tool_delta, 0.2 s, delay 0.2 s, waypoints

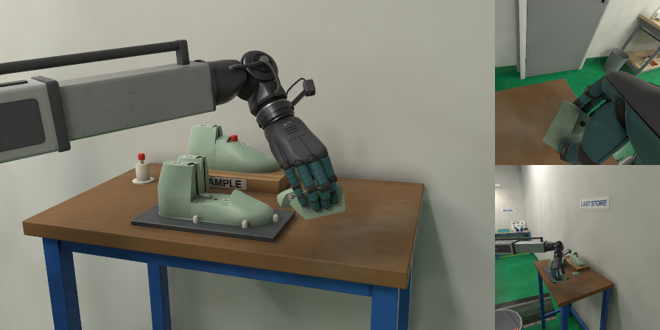R 115 277 842, 29 95 10, 32 0 -95, 49, tips 15 14 122, 22 77 123, 4 79 123, -13 78 120, -27 71 108. Base. Camera 360, -1 26 97, 100 3 0

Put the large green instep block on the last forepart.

R486481484510500466486t501524494i499485498m500490498r500498500l500500500 B500500500
